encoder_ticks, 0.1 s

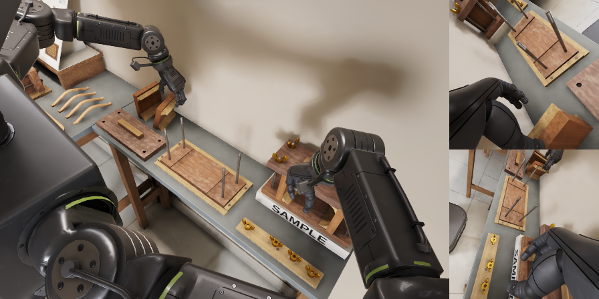R joints 116 73 -116 116 106 -67 -27, 427 -282 242, -12 -25 -96, 39 88 -27, 21, tips 13 16 104, 13 63 105, 5 37 63, -8 34 56, -17 33 50. L joints 94 55 -109 89 104 -57 -53, 535 280 144, 5 33 -94, -18 93 31, 56, tips 13 -5 104, 20 -74 106, 5 -74 105, -8 -33 56, -18 -33 50. Torso joints 759. Base. Camera 66 -385 761, 51 44 -74, 68 -73 3
3370,2881,724,3364,3253,1289,1735,21,13,16,104,13,63,105,5,37,63,-8,34,56,-17,33,50,3116,2672,805,3063,3231,1395,1441,56,13,-5,104,20,-74,106,5,-74,105,-8,-33,56,-18,-33,50,759,0,0,2048

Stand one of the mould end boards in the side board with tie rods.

3370,2881,724,3364,3253,1289,1735,21,13,16,105,13,63,105,6,37,62,-8,34,56,-18,33,50,3137,2661,769,3105,3114,1416,1555,56,13,-4,104,20,-74,106,5,-74,105,-8,-33,56,-18,-33,50,759,0,0,2048
